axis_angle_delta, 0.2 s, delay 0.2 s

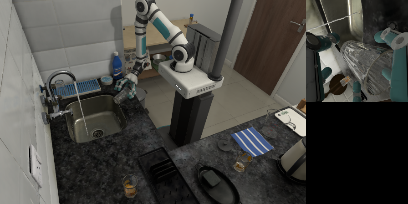R 390 -188 894, 75 36 -56, -57 78 -26, 108, tips 0 -62 146, 60 -20 147, 36 53 146, -36 49 147, -60 -20 147. Base. Camera 797 885 1804, -39 -64 -66, -87 49 5

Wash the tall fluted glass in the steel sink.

position: -1.3 -0.6 0.4; rotation: 0.45 0.86 -0.25 0.1; gripper: 12.1; thumb: 0.0 -0.1 0.0; index: 1.3 -0.1 -0.1; middle: 1.4 1.3 -0.2; ring: -0.1 0.1 0.0; little: 0.1 0.0 -0.1
base: 0.0 0.0 0.0
